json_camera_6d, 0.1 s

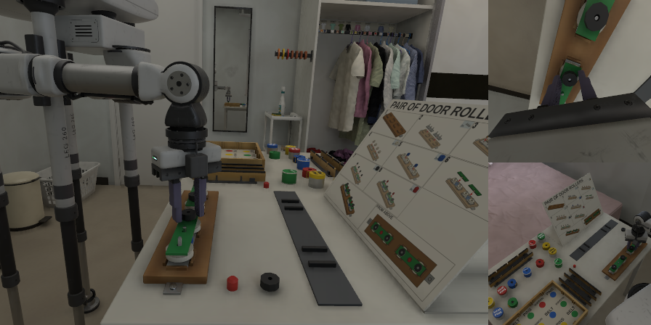R -101 89 518, -3 97 25, 81 -12 58, 33. Base. Camera 274, 4 -97 -25
{"arm": {"position": [-0.101, 0.089, 0.518], "rotation": [-0.587, -0.221, 0.779, 0.809, -0.122, 0.575], "gripper": 0.033}, "base": [0.000, 0.000, 0.000]}

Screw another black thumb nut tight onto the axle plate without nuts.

{"arm": {"position": [-0.101, 0.089, 0.518], "rotation": [-0.906, -0.138, 0.401, 0.422, -0.209, 0.882], "gripper": 0.000}, "base": [0.000, 0.000, 0.000]}
